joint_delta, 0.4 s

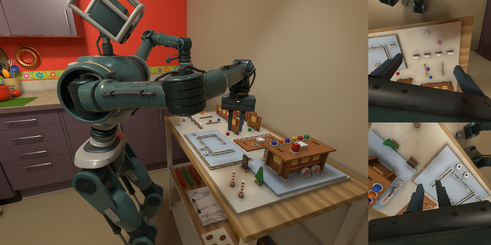R joints 97 29 -90 85 97 -93 -20, 509 -119 167, 0 1 -100, -97 23 0, 26. L joints -11 123 30 128 -55 82 -132, 315 273 248, 0 0 -100, 0 100 0, 110. Torso joints 421. Base. Camera 336 -751 446, -2 92 -38, 100 2 0

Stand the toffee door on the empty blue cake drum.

R485515480467484525288500 L501500501499501501500500 T499 B500500500
